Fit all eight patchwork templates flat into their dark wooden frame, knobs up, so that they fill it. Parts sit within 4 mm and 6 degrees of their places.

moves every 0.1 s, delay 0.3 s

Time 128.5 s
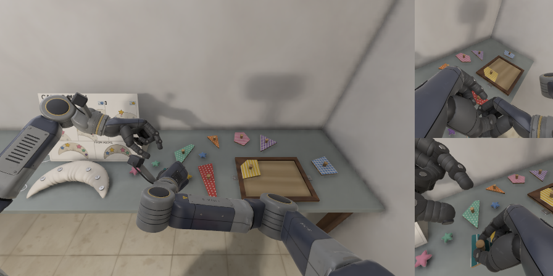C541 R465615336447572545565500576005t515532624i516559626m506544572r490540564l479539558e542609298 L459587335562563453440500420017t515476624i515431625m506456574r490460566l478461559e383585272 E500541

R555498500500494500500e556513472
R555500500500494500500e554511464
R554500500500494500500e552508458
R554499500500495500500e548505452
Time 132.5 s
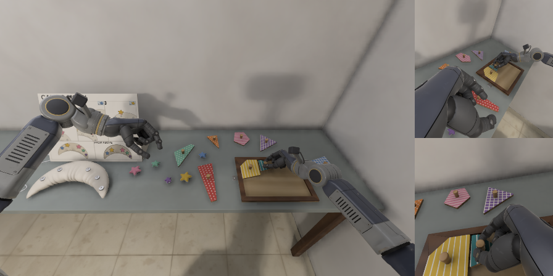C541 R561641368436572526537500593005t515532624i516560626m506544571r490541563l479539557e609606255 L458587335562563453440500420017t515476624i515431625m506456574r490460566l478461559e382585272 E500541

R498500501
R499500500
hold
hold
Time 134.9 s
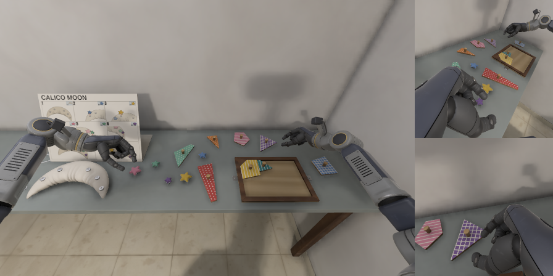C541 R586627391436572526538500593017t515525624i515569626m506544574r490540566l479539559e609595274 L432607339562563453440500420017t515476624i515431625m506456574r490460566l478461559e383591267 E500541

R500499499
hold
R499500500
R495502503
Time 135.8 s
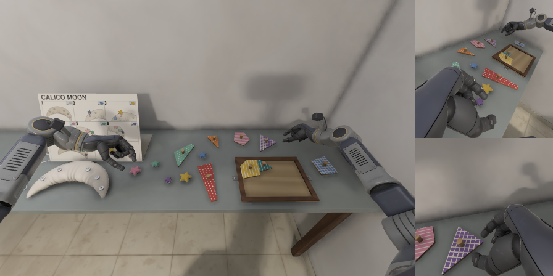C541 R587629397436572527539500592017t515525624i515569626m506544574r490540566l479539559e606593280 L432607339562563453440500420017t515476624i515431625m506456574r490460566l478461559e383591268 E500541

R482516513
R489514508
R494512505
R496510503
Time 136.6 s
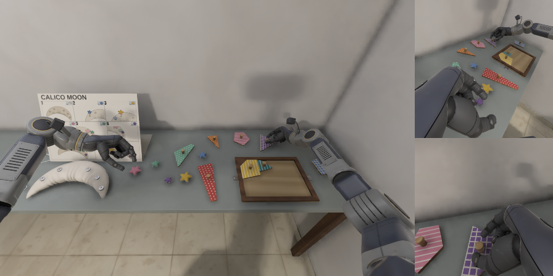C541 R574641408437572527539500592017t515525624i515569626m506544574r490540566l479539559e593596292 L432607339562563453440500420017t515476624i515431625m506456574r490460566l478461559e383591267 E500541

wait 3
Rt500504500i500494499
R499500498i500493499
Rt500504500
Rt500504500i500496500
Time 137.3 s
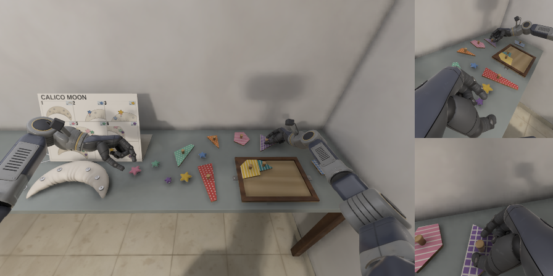C541 R574643408437572527539500592017t515525624i515569626m506544574r490540566l479539559e592596292 L432607339562563453440500420017t515476624i515431625m506456574r490460566l478461559e383591267 E500541

Rt500504500i500497500
Ri500496500
Rt500504500i501496500
R500498499t500504500i500498500
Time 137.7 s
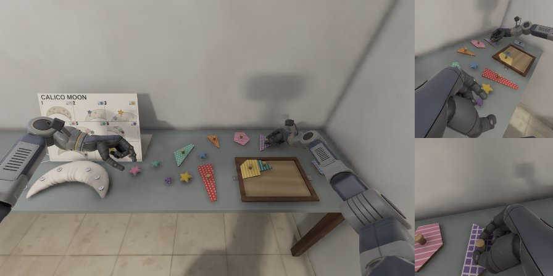C541 R574643408437572527539500592009t515530624i515563625m506544574r490540566l479539559e592596292 L432607339562563453440500420017t515476624i515431625m506456574r490460566l478461559e383591267 E500541

R500495498t500501499
R500491498t500501499m500500499r500501499l500500499
R500484498m500500498r500501498e507492499
R500478498500502500500t500503500i500497499l500500498e510489498
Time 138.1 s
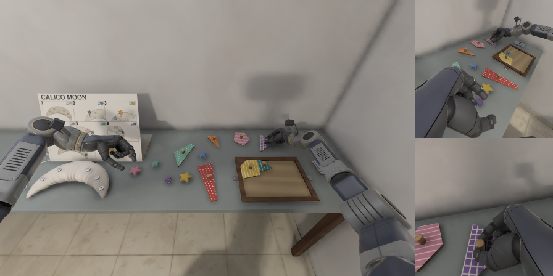C541 R574643408437572527539500592005t515532625i516560626m506544574r490540566l479539559e592596292 L432607339562563453440500420017t515476624i515431625m506456574r490460566l478461559e383591267 E500541

R501475498500505500500m500500498e513488495
R500475496500509500500e516487494
R499478493500513501500e517488492
R499479491500516501500e515490490
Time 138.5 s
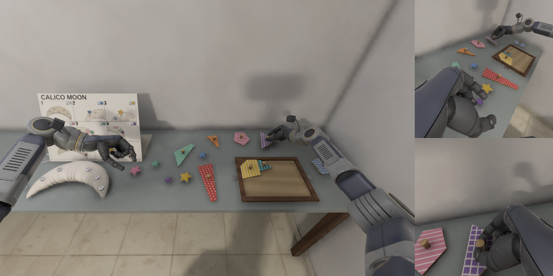C541 R574637408437573528540500591005t515532624i516560626m506544573r490541564l478539558e595594291 L432607339562563453440500420017t515476624i515431625m506456574r490460566l478461559e383591267 E500541

R499484486500517501500r500500499e513495488
R499488482500518501500
R499494476500519501500
R499498473500519500500
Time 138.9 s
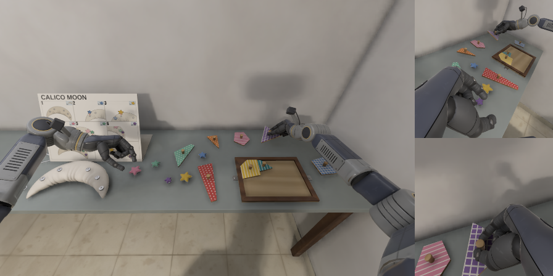C541 R574627406443573539556500583005t515532625i516560625m507544571r490541564l478539557e603588287 L432607339562563453440500420017t515476624i515431625m506456574r490460566l478461559e383591267 E500541

R500500471500519500500
R501500471500519501500e497517489
R501500471500518501500e496514493
R500501471499518500500e494514496
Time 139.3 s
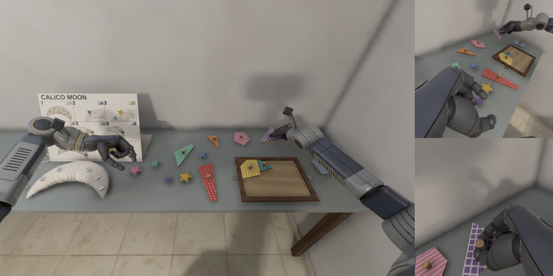C541 R574624397456572553577500564005t515532625i516560625m507544571r490541563l478539557e606593280 L432607339562563453440500420017t515476624i515431625m506456574r490460566l478461559e383591268 E500541

R500501471499519500500e492513498
R500501471500519500500e491511500
R499502473499518500500e490510503
R499504476499518501500e488510507
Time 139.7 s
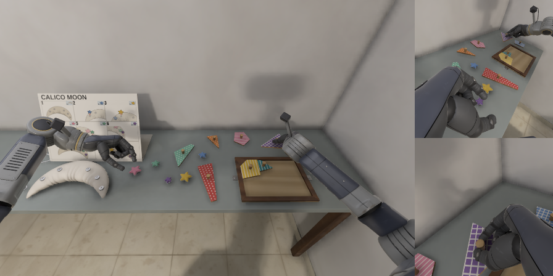C541 R575624385472572564592500540005t515532625i516560625m507544571r490541563l478539557e605600275 L432607339562563453440500420017t515476624i515431625m506456574r490460566l478461559e383591268 E500541

R499508481499519501500e485508511
R498511487499519500500
R498514492499517500500
R499516495499514500500
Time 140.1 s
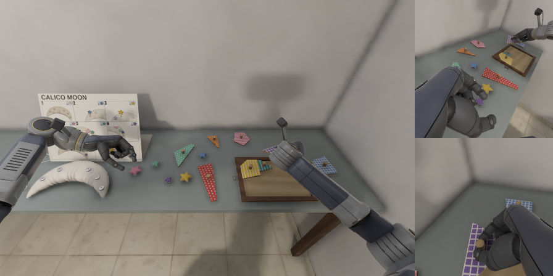C541 R575624374490571570599500513005t515532625i516560625m507544571r490541563l478539557e601605276 L432607339562563453440500420017t515476624i515431625m506456574r490460566l478461559e383591268 E500541

R500518497499510500500
R500518498499506500500
R500514498500503500500
R500509499e499500501
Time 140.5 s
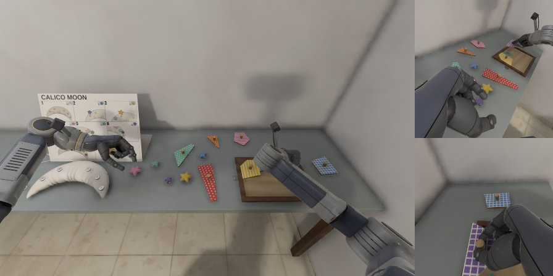C541 R575630370508571569599501488005t515532625i516560625m507544571r490541563l478539557e594608281 L433607339562563453440500420017t515476624i515431625m506456574r490460566l478461559e383591268 E500541

hold
hold
hold
hold
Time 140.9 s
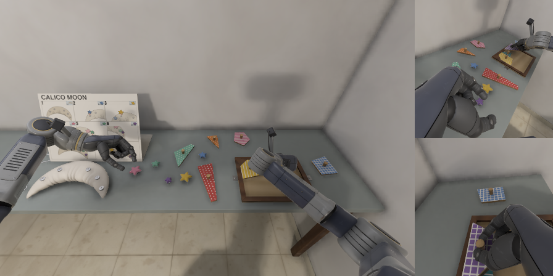C541 R575636370512572569598500482005t515532625i516560625m507544571r490541563l478539557e591610281 L432607339562563453440500420017t515476624i515431625m506456574r490460566l478461559e383591268 E500541

hold
R501500499
hold
hold
R501499499
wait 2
R503501499500500502500
R506504498500500504500
R508505497500501504500
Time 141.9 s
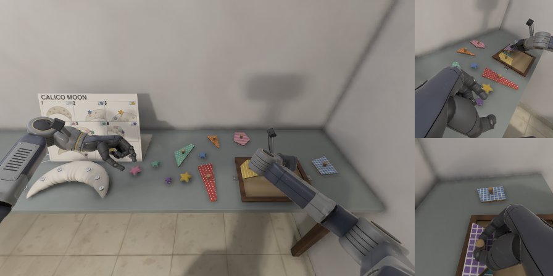C541 R575636370512572569598500482005t515532625i516560625m507544571r490541563l478539557e592610281 L432607339562563453440500420017t515476624i515431625m506456574r490460566l478461559e383591268 E500541

R507504497500501504500
R504504498
R502505499
R501505499
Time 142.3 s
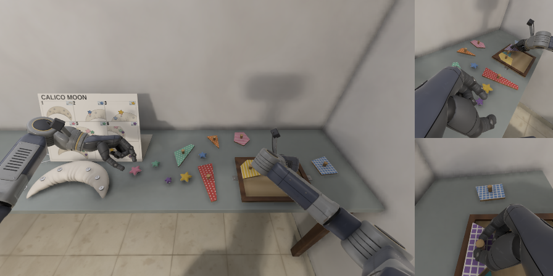C541 R577638369509572568598505482005t515532625i516560625m507544571r490541563l478539557e593611279 L432607339562563453440500420017t515476624i515431625m506456574r490460566l478461559e383591268 E500541

R500505499
R500504499
R500503499
R499502500
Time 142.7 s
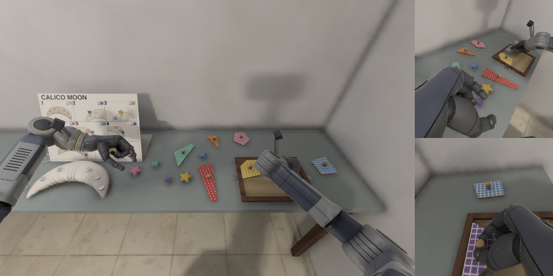C541 R578640369508572568598507482005t515532625i516560625m507544571r490541563l478539557e593612277 L432607339562563453440500420017t515476624i515431625m506456574r490460566l478461559e383591268 E500541

R498501500
R498500500
R498500500
R498500501
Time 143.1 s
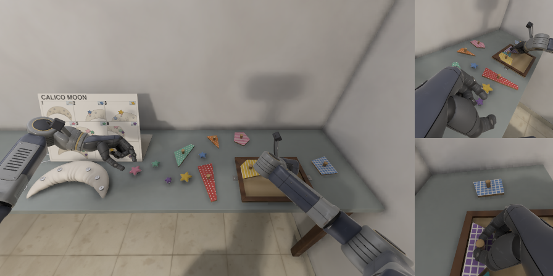C541 R578642369508572568598507482005t515532625i516560625m507544571r490541563l478539557e592612277 L432607339562563453440500420017t515476624i515431625m506456574r490460566l478461559e383591268 E500541

R498500501
hold
hold
R500499499
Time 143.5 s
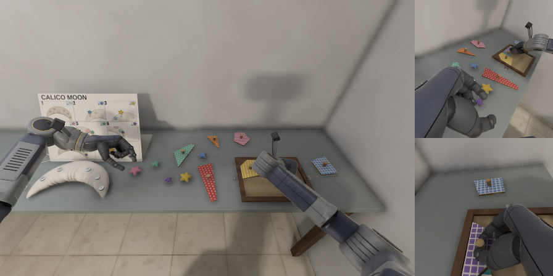C541 R577642370508572568598507481004t515533625i516559625m507544571r490541563l478539557e591612278 L432607339562563453440500420017t515476624i515431625m506456574r490460566l478461559e383591268 E500541

hold
Rt501502500i500499500
Rt500501500
Rt500499500i500501500
Rt500498500i500502500
Rt500496500i500504500
Rt500495500i499505500
Rt500493500i499507500m500500501r500500501l500500501
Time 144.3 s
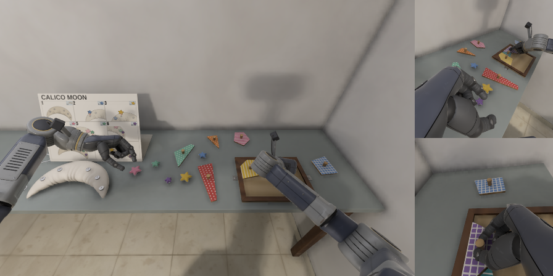C541 R577642370508572568598507482005t515532625i516560625m507544571r490541563l478539557e591612278 L432607339562563453440500420017t515476624i515431625m506456574r490460566l478461559e383591268 E500541

Rt500495500m500500502r500500502l500500502
Ri500504500
Rm500500502r500500502
hold
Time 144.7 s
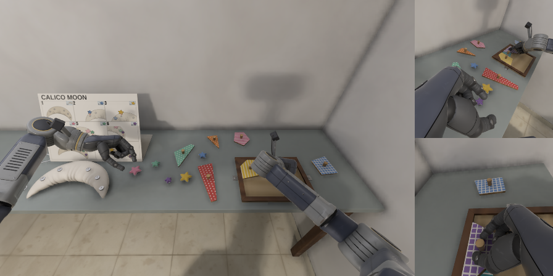C541 R577642370508572568598507482015t515526625i515566625m507544572r490541564l478539558e591612278 L432607339562563453440500420017t515476624i515431625m506456574r490460566l478461559e383591268 E500541

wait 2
R501499499t501500500
R501498499
R500495499
R500492499
R500485499e504493505
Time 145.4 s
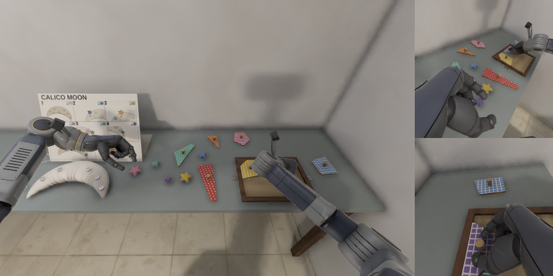C541 R577642370508572568598507482018t515524625i515569625m507544574r490541566l478539559e591612278 L432607339562563453440500420017t515476624i515431625m506456574r490460566l478461559e383591268 E500541

R498479498500499500500
R492480494500496500500
R483484489500492500500
R472490484500487499500e504501494
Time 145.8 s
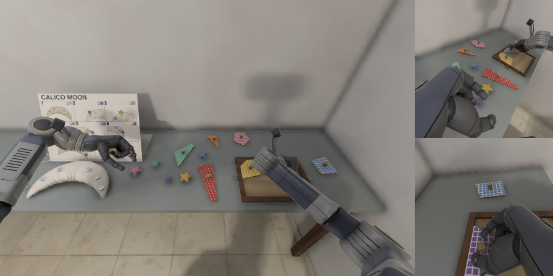C541 R576637370508572569598507482018t515524625i515569625m507544574r490541566l478539559e592611279 L432607339562563453440500420017t515476624i515431625m506456574r490460566l478461559e383591268 E500541

R465494480500484499500e504503492
R461496478500482499500e502504492
R459497479500482498500e501504494
R457497483501483499500e497502501
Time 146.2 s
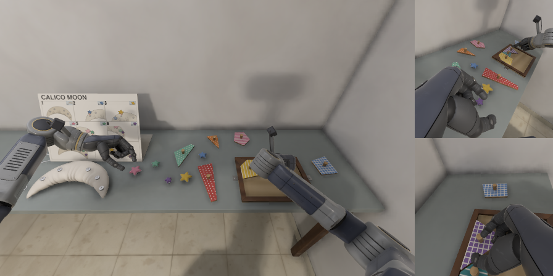C541 R566631364498572569600506497018t515524625i515569625m507544574r490541566l478539559e594610278 L432607339562563453440500420017t515476624i515431625m506456574r490460566l478461559e383591268 E500541

R454498487501484499500e494501507
R451498492501485499500e487499515
R449497497500486499500e482498520
R448496499500487499500e479497523
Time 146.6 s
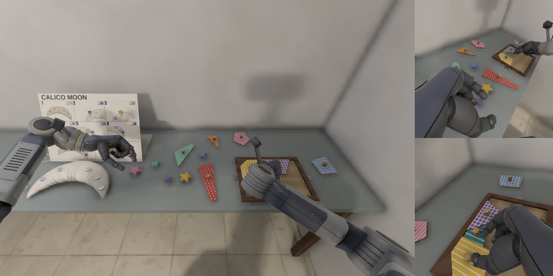C541 R547630356482572567597503523018t515524625i515569625m507544574r490541566l478539559e594612276 L432607339562563453440500420017t515476624i515431625m506456574r490460566l478461559e383591268 E500541

R448496500501487500500e477496523
R449496501501489500500e474495523
R449497503501491500500e469494524
R448497506501493500500e464493524
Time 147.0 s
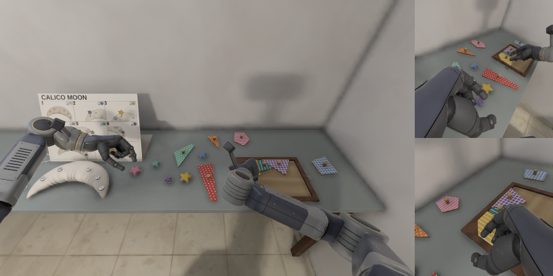C541 R524629355469572562590501543018t515524625i515569625m507544574r490541566l478539559e586611285 L433607339562563453440500420017t515476624i515431625m506456574r490460566l478461559e383591268 E500541

R449496508500495500500e460491523
R451496509500497500500e459490519
R456497509e461489515
R467497506500498500500
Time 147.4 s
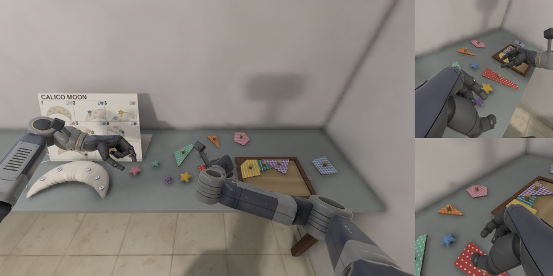C541 R500627357462572558584501554018t515524625i515569625m507544574r490541566l478539559e572608295 L433607339562563453440500420017t515476624i515431625m506456574r490460566l478461559e383591268 E500541

R479498503
R491498501
R499499500501500501500
hold
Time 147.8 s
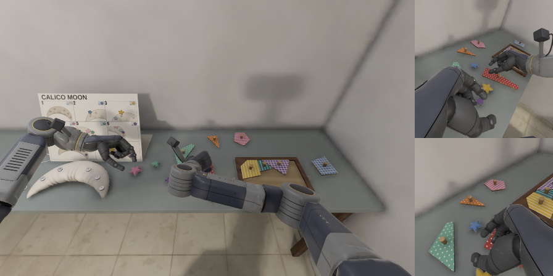C541 R483627360461573557583500556018t515524625i515569625m507544574r490541566l478539559e556604302 L433607339562563453440500420017t515476624i515431625m506456574r490460566l478461559e383591268 E500541

R501499499
R500499500
R498502506
R495506514
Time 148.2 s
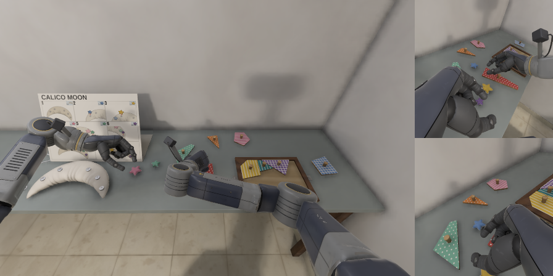C541 R481626361460572557583501556018t515524625i515569625m507544574r490541566l478539559e553603302 L433607339562563453440500420017t515476624i515431625m506456574r490460566l478461559e383591268 E500541

R490510525
R486513535e480489507
R485514539e476487507
R486514537e473488504
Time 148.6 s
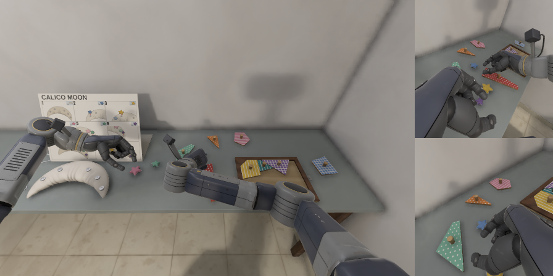C541 R479628366460572557583501556018t515524625i515569625m507544574r490541566l478539559e552603303 L433607339562563453440500420017t515476624i515431625m506456574r490460566l478461559e383591268 E500541

R489514529
R492514520
R495514513
R497512507
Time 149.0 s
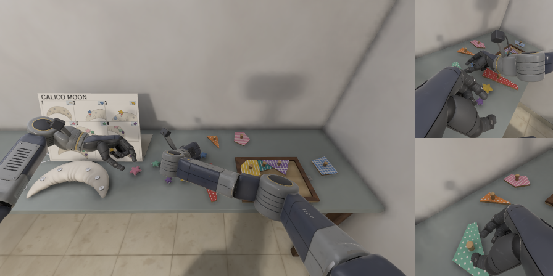C541 R472635382461572557583500556018t515524625i515569625m507544574r490541566l478539559e542598305 L433607339562563453440500420017t515476624i515431625m506456574r490460566l478461559e383591267 E500541

R499509504
R500506502
hold
R501500499
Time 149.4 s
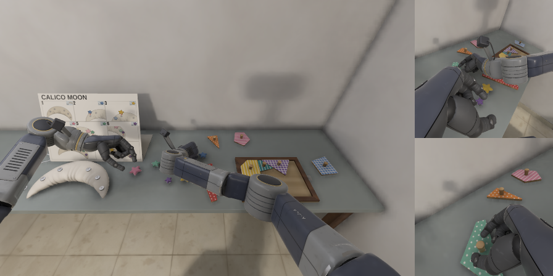C541 R470641388460572557582501557018t515524625i515569625m507544574r490541566l478539559e535597304 L433607339562563453440500420017t515476624i515431625m506456574r490460566l478461559e383591267 E500541

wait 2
R501500499t500506500i500496500
R501501498i500495500
R501501498t500506500i500495500
Rt499505500i500495500
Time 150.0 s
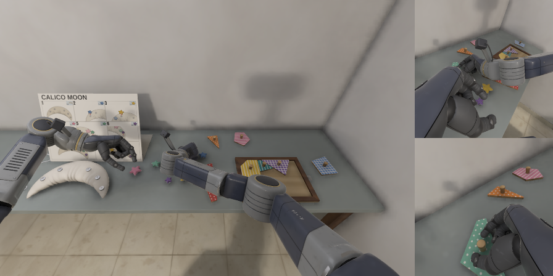C541 R470643388460572557582501557017t515524625i515569625m507544574r490541566l478539559e534597303 L433607339562563453440500420017t515476624i515431625m506456574r490460566l478461559e383591267 E500541

Rt499505500i500495500
Rt500506500i501494500
Rt500506500i501494500
R501498499t500503499i500497499m500500499l501500500
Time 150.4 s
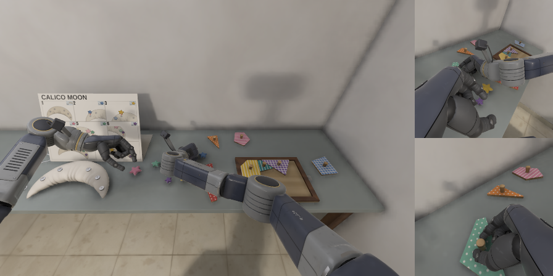C541 R470643388460572557582501557007t515532625i515563626m507544574r490541566l478539559e534598303 L433607339562563453440500420017t515476624i515431625m506456574r490460566l478461559e383591267 E500541

R501495499m500500498r500500499l501500499
R501490499r500500498
R502484499t501502499
R506479498500499500500
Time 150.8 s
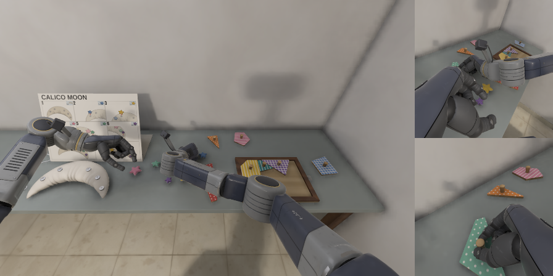C541 R470643388460572557582501557003t514534625i516560626m507544574r490541566l479539559e534598303 L433607339562563453440500420017t515476624i515431625m506456574r490460566l478461559e383591267 E500541

R516478496500497500500e524498507
R527479494500495500500e538502505
R539482491500493500500e551508500
R548485488501491500500e560511493
